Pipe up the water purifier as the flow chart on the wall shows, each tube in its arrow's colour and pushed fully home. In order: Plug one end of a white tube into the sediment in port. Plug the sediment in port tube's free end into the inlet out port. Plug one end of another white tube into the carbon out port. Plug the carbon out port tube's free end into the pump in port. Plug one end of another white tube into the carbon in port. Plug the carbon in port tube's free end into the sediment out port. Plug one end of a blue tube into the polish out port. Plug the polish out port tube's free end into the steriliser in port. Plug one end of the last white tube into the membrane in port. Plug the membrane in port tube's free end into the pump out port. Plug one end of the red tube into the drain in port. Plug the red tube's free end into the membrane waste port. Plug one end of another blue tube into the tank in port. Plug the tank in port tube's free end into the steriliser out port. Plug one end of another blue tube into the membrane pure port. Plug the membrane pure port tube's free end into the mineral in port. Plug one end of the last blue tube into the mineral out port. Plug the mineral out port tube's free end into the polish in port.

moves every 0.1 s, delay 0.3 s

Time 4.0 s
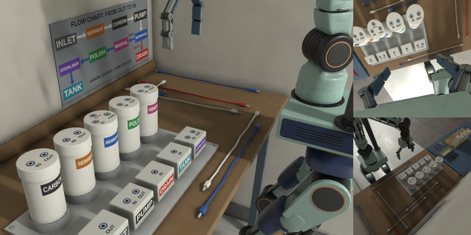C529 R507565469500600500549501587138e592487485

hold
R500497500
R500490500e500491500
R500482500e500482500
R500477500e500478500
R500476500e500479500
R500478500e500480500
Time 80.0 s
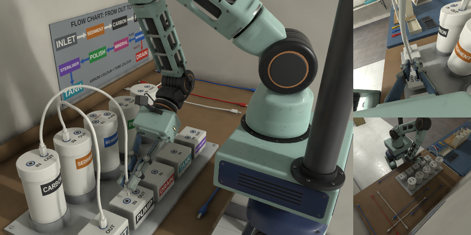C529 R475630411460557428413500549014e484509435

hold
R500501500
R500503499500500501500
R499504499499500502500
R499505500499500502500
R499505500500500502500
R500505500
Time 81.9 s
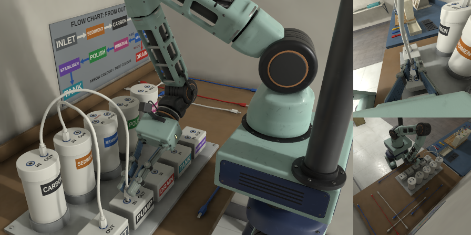C529 R475633410457552426413496549014e481516440

hold
R500500500
hold
R501499500
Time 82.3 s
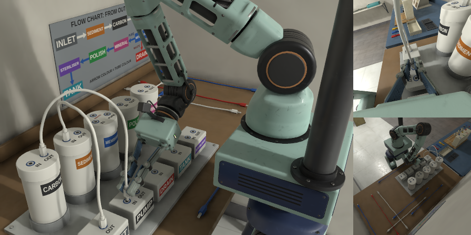C529 R474634411457552426413497548014e481515440

hold
R501499500
hold
hold
hold
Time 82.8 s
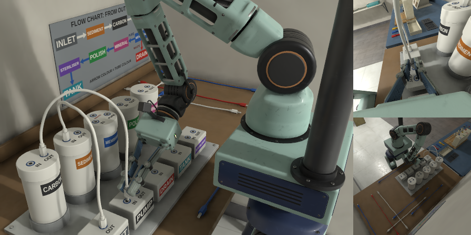C529 R475633410457553427413497548014e481515440

R500499500
R500498500
R499498501500500499500
R498499501501500497500
R499501501
R500502500
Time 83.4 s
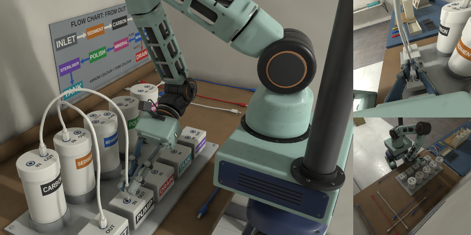C529 R475633410457553427413497548014e482514440

R500503500
R500503500
R500503500
R500503500
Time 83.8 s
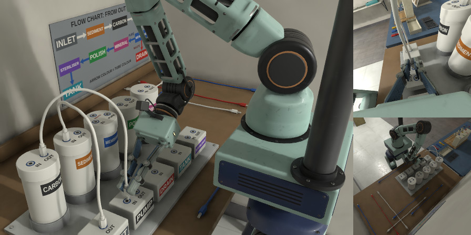C529 R474633411459555427412498548014e482513438

R500505500
R500506500
R499500500500500500500
R499500500501500499500
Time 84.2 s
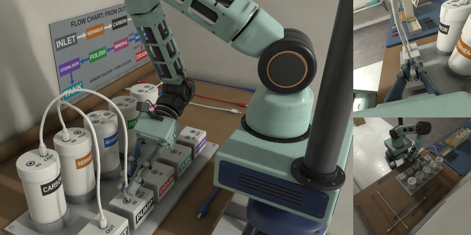C529 R474634411459554427413498548014e482514439

hold
hold
hold
hold
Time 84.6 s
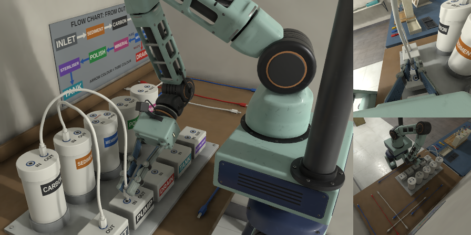C529 R474634411459554427413499548014e482514439

hold
R500499500
R500497499
R500497499
R500498498499500499500
R500501498
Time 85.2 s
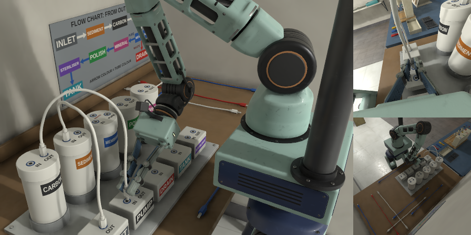C529 R474633411459554427413499548014e482514439

R500502499
R500503500
R500503500
R500503500
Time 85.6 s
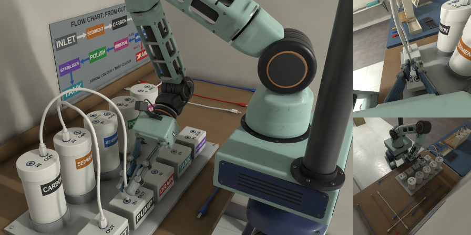C529 R474633410459554426412500548014e482513438

R500504500
R500505500
R500506500
R499500500500500500500
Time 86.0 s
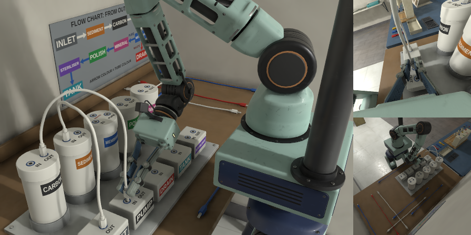C529 R474634410459554426413500548014e482514439

R499500500501500499500
hold
hold
hold
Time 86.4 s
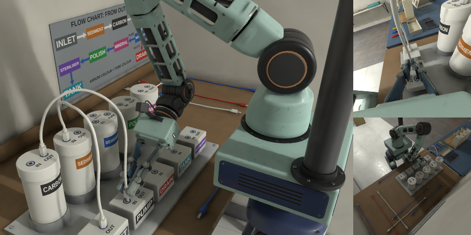C529 R474633410459553426413500549014e482515440

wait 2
R500499500
R500497500
R501497501
R502498503
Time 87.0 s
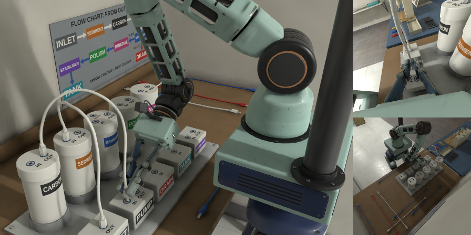C529 R474634410459554426413500548014e482514439

R502500503
R501502501
R500503500
R500503500
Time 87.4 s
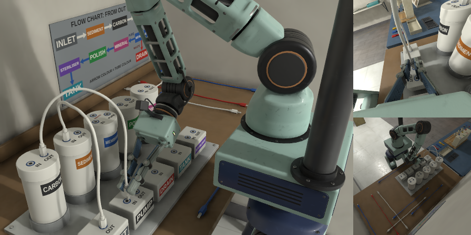C529 R475633411459554426413500548014e482513439

R500503500
R500504500
R500505500501500500500
R500506500
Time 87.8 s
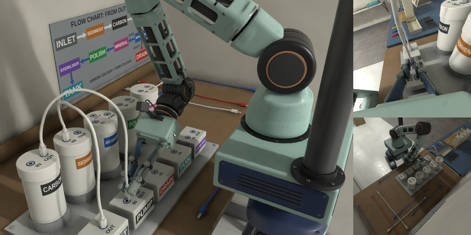C529 R475634411459554426413500548014e482514440

R499500500500500500500
hold
R500500500501500499500
hold
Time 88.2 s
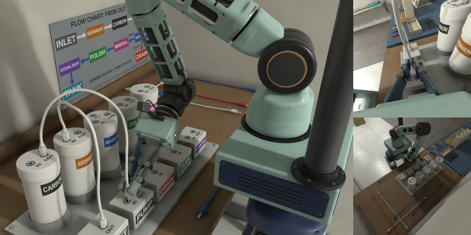C529 R475634411459553426412499548014e482515440

R500500500500500500500
hold
hold
R500499499
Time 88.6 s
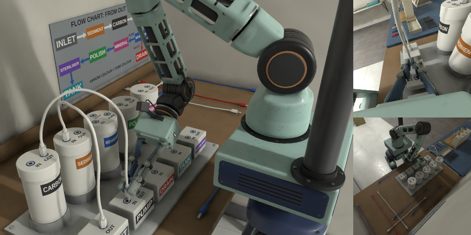C529 R475634411459554427413500548014e482514440

R500498499
R500497500
R500497500
R500498500499500501500
R500500500497500502500
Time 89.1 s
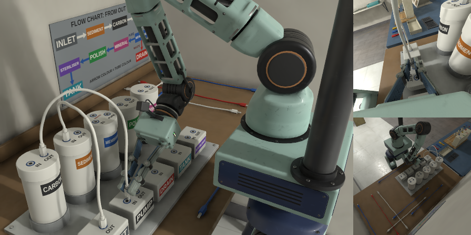C529 R475633411459554426412500548014e482514440

R500501500496500503500
R500501500496500503500
R500500500496500503500
R500500500496500503500
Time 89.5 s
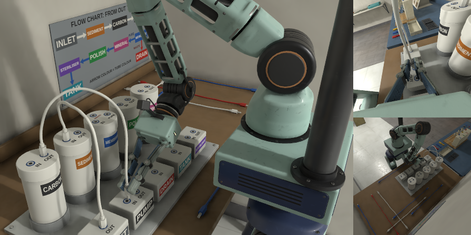C529 R475632411458552425412499548014e482514441

R500500500496500503500
R500501500497500503500
R500502500
R500503500499500500500
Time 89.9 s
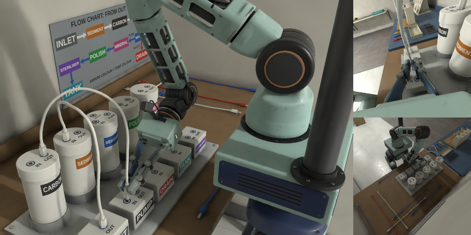C529 R475633411456545422412498548014e481519446

R500503500
R500503500
R500503500
R500503500
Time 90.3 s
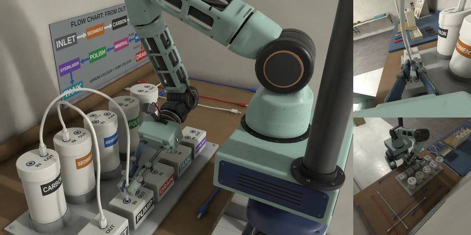C529 R475633411455542421413497548014e481523449

R500503500
R500504500
R500504500
R500505500
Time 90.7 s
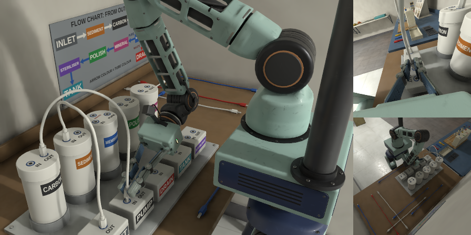C529 R475634411455541421413498548014e480524449

R500505500
R500506500
hold
R500500500500500500500
